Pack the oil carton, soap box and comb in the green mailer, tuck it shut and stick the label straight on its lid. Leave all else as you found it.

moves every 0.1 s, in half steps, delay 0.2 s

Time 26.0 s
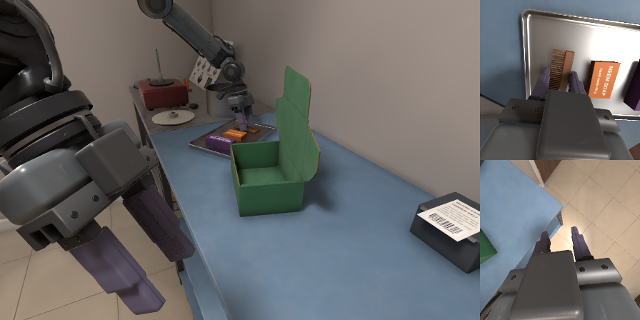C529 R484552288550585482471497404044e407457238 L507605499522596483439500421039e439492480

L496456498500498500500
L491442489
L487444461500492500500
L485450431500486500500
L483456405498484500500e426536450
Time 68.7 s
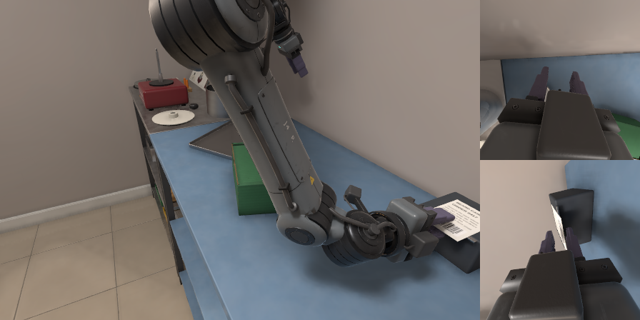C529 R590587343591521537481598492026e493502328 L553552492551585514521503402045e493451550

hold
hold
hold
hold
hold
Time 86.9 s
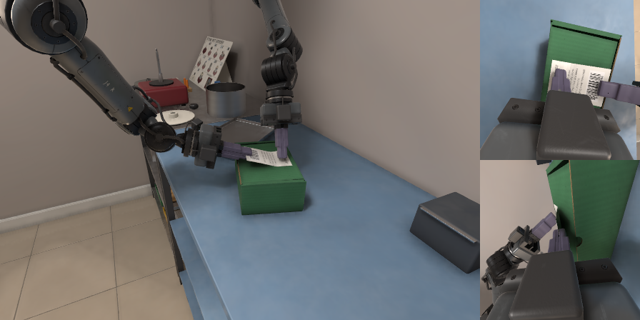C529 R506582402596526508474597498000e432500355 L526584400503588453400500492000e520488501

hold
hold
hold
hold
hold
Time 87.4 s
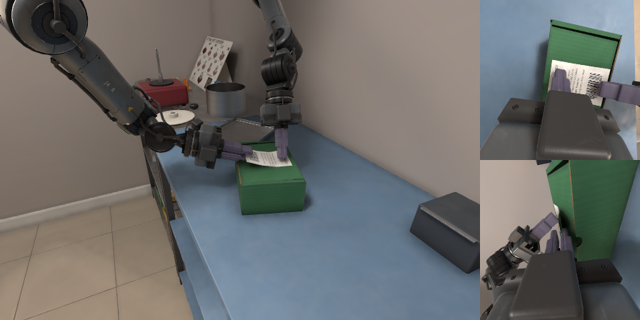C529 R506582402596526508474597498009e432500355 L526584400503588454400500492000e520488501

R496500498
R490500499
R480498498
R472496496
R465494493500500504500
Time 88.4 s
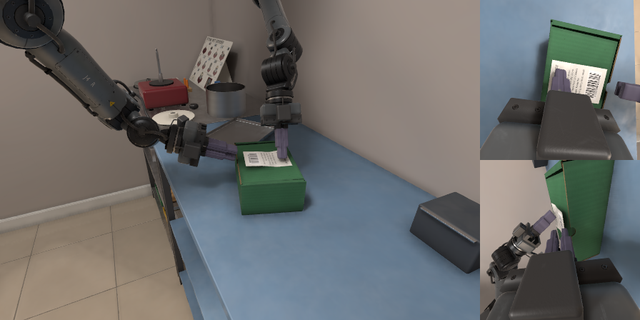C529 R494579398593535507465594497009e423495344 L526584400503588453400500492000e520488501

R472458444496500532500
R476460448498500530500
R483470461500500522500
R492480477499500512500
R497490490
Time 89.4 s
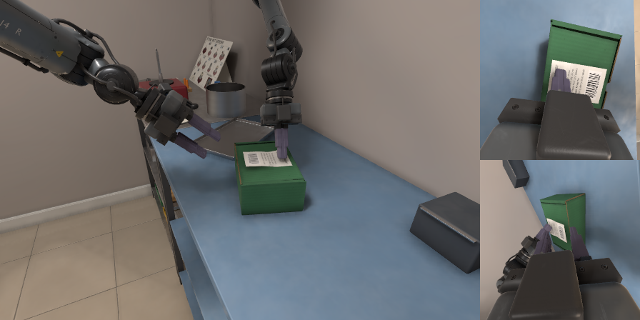C529 R485567382576564506436577495040e416482318 L526584400503588453400500492000e520488501

L492488501
L464484497498500500500
L440494497
L452512496
L484522497e495508490
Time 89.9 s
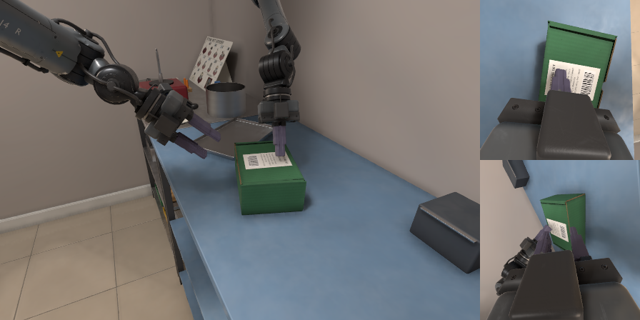C529 R485566382576564506436577495040e416482318 L521582400503588453400500492000e518489503

L500516500
hold
L498496502
L492486501
L464484497
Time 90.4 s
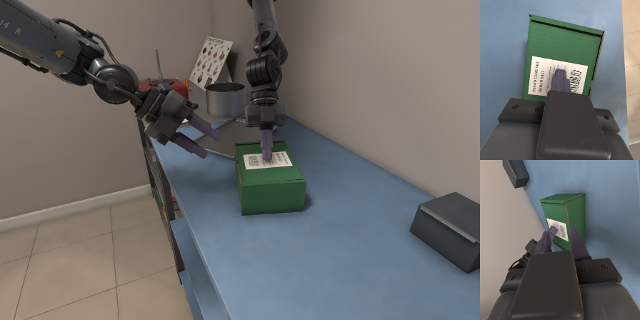C529 R485566382576564506436577495040e416482318 L516584399504588453400500492000e517489502

L439494495
L450512496
L484522499
L500516500
L500506500
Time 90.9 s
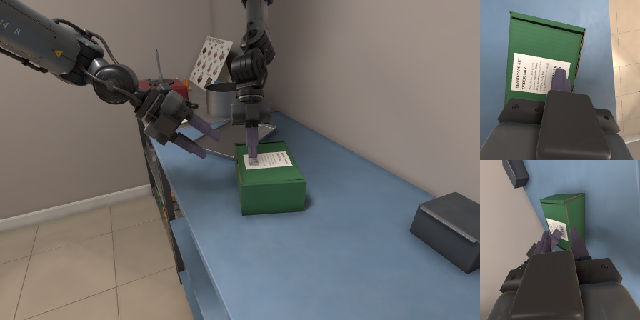C529 R484566382576564506436577495040e416482318 L506584398503588453400500492000e513492503

hold
hold
L500492502e508494501
L502478506502500500540
L509456517502500500540
L515442533504500500540
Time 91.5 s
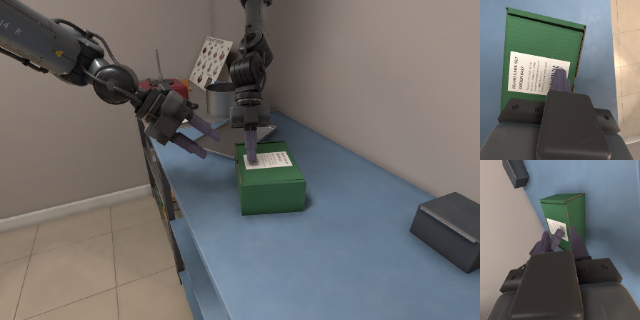C529 R485566382576564506436577495040e416482318 L507583399504588453400500492000e514491503

L522434546508500501540
L526432550510500501540
L526436550510500501540e521458539
L522442548508500501540e521460533
L517458535506500500526e516470523
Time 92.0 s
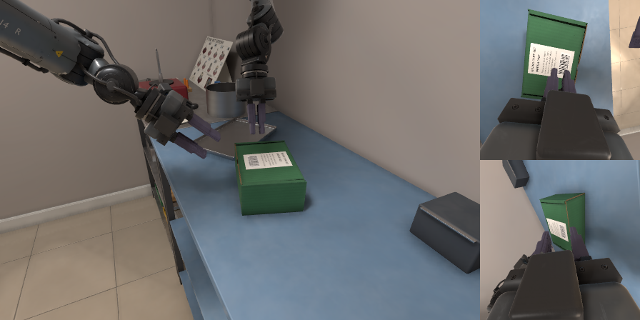C529 R485566382576564506436577495040e416482318 L512567410503591459400500492026e518481515

L510474521504500500500e509482511
L505488510
hold
hold
hold
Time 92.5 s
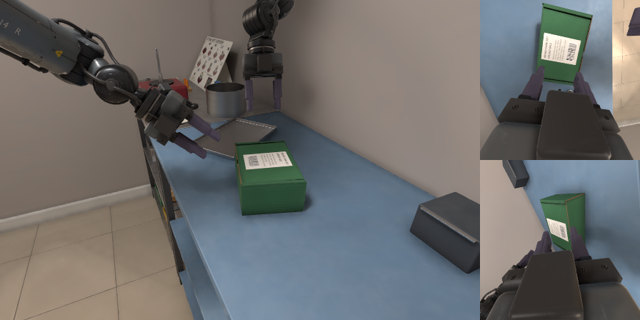C529 R485566382576564506436577495040e416482318 L515558417503593462400500492060e520476519

hold
hold
hold
hold
hold
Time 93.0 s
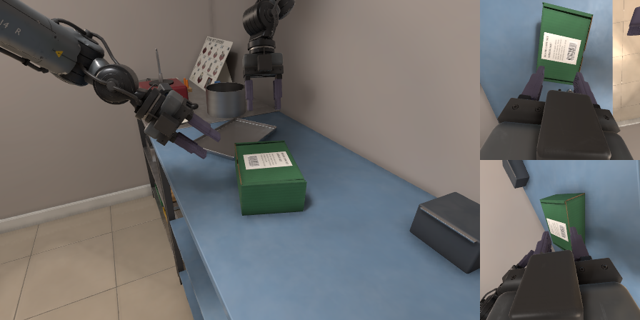C529 R485566382576564506436577495040e416482318 L515558417503593462400500492060e520476519

hold
hold
hold
hold
hold
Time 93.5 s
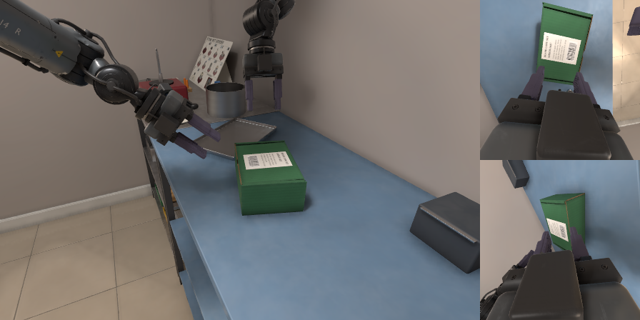C529 R485566382576564506436577495040e416482318 L515558417503593462400500492060e520476519

done
